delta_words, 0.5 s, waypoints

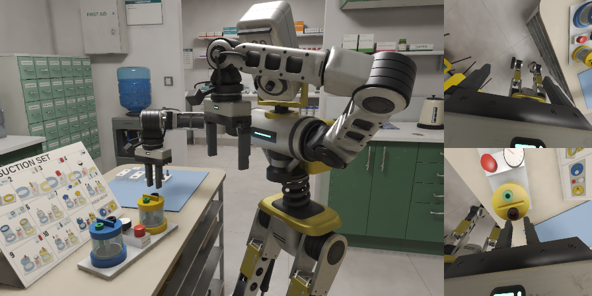R -222 364 959, -2 100 0, -89 -2 46, 24. L 8 188 650, 0 100 0, -53 0 84, 110. Base. Camera 520, 0 25 97, 100 1 0

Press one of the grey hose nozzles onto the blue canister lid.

R left 17 down 12 away 192 tipaway 0 open 10 L away 1 B500500500
